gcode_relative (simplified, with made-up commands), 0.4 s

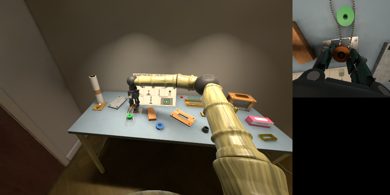R 827 -44 71, 0 0 -100, 66 75 0, 45. Head -11 34. Camera 137 -17 609, 81 -16 -56, -19 -98 0

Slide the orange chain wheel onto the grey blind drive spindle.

G91 G1 X0.2 Y-0.8 Z-24.2 A0.0 B0.0 C0.0 S39.4
